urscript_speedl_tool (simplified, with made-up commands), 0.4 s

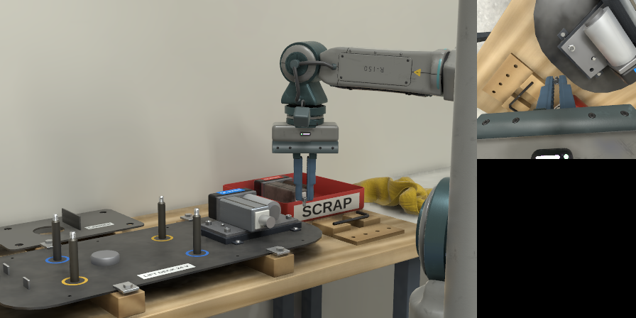R 113 309 1308, 0 100 0, -100 0 6, 8. Camera 1192, 0 19 98, 100 0 0

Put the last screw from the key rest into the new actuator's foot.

speedl(in_tool([0.000, 0.129, 0.009, 0.00, -0.01, -1.57]), a=5)
rq_move(255)
